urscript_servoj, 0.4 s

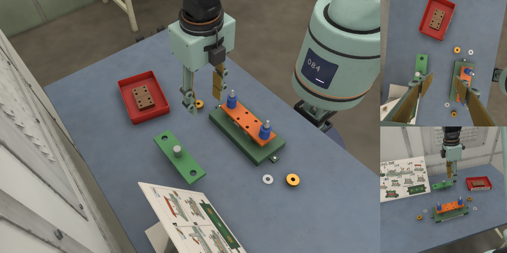R joints 3 29 125 0 27 -92, 621 -35 204, -2 0 -100, -100 1 2, 74. Torso joints 220. Base. Camera 929 376 790, -31 -50 -81, -81 59 -6
servoj([0.0565, 0.5019, 2.1872, -0.0068, 0.4703, -1.6141])
rq_move(147)
set_torso([0.220])
set_base([0.000, 0.000, 0.0000])

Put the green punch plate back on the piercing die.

servoj([0.0263, 0.6161, 2.0025, 0.0029, 0.5252, -1.5920])
set_base([0.000, 0.000, -0.0005])
